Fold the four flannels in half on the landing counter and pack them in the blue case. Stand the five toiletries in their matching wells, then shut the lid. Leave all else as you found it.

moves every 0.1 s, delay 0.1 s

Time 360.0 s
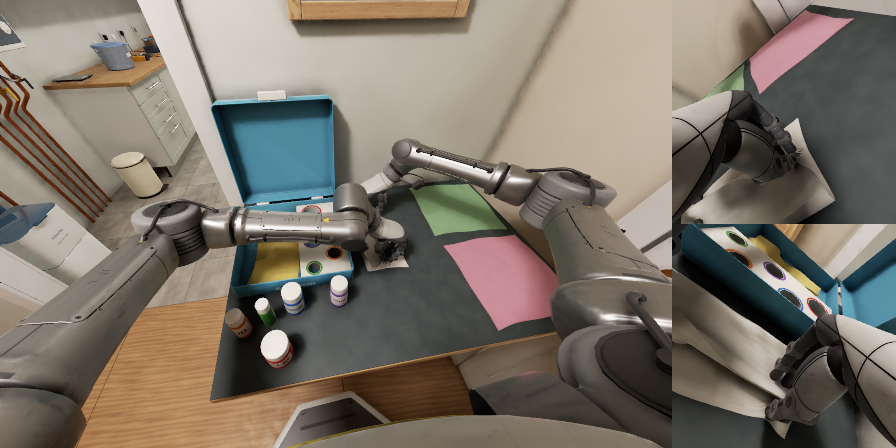C547 R524633387497600500401497483024t513515635i525556636m507555635r488554632e604570328 L534633343502600501401502483000t517456633i524441634m506440634r489442632e423577317 E488546

Rt503522497m499498499 Lt502481492r500501500
Rt504531495i498492497m499496498 Lt502481492
Rt505539491i498492496m499494497 Lt502481492
Rt504533491 Lt502481492
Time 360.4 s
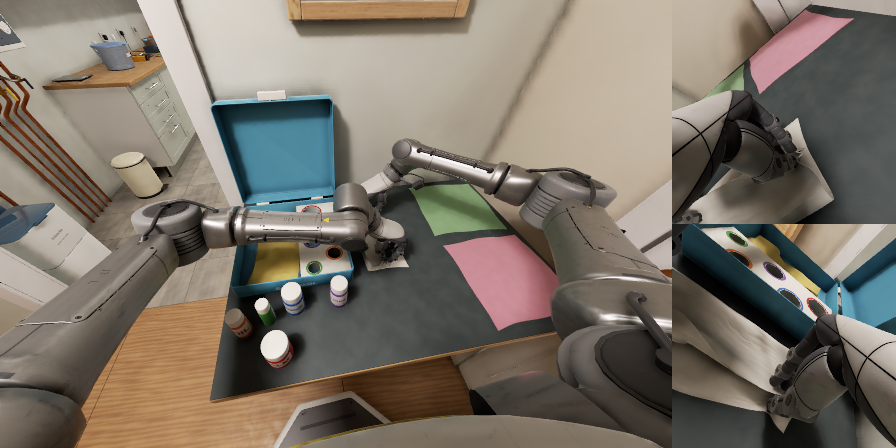C547 R524633387497600500401497483005t515527635i523547633m506550634r488551632e604570328 L534633343502600501401502483000t518456633i525441634m507440634r489443632e423577317 E488546

Rt503525493i498494497m500495498 Lt502481492
Rt502524493 Lt502481492
Rt502524493i498492497 Lt502481492
Rt503524492i499490495 Lt502481492
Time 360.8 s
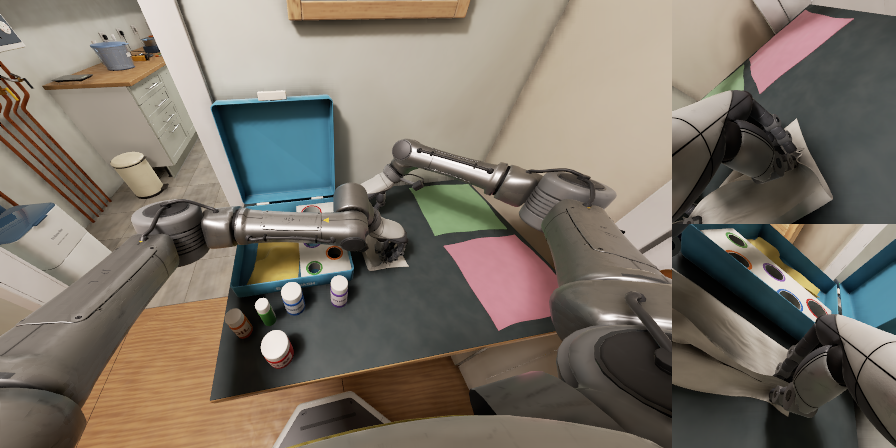C547 R524633387496600500402496483001t516533634i522549634m507550635r488551632e604570327 L534633343502600501401502483000t518456633i525441634m507440634r489443632e423577317 E488546

Rt503524492m499494497 Lt502481492
Rt503525492 Lt502481492
Rt503525492 Lt502481492
Rt503525492 Lt502481492
R499504498t503525492 L500503499t502481492
R499501498t503525492 L500501499t502481492
R499498498t503525492 L500497499t502481492
